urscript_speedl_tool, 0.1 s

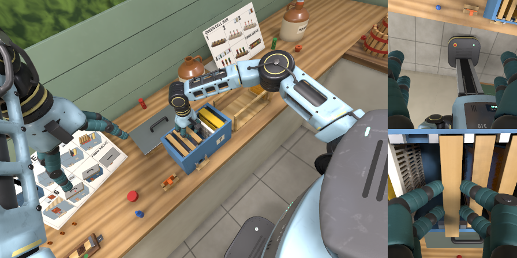R -121 664 459, 0 100 0, -76 0 -65, 16, tips 19 -17 130, 19 16 131, -19 15 131, -19 -17 131. L -247 295 172, 0 100 0, 65 0 76, 112, tips 19 66 131, 19 -66 131, -19 -66 131, -19 66 131. Base. Camera 1673, -12 81 57, 99 15 0

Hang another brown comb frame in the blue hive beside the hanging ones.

speedl(in_tool([-0.002, -0.009, 0.034, 0.00, 0.00, 0.00]), a=5) # right
rq_move(252) # right
set_thumb([0.000, 0.000, 0.000]) # right
set_index([0.000, 0.000, 0.000]) # right
set_middle([0.000, 0.000, 0.000]) # right
set_ring([0.000, 0.000, 0.000]) # right
speedl(in_tool([0.000, 0.000, 0.000, 0.00, 0.00, 0.00]), a=5) # left
rq_move(0) # left
set_thumb([0.000, 0.000, 0.000]) # left
set_index([0.000, 0.000, 0.000]) # left
set_middle([0.000, 0.000, 0.000]) # left
set_ring([0.000, 0.000, 0.000]) # left
set_base([0.000, 0.000, 0.00])
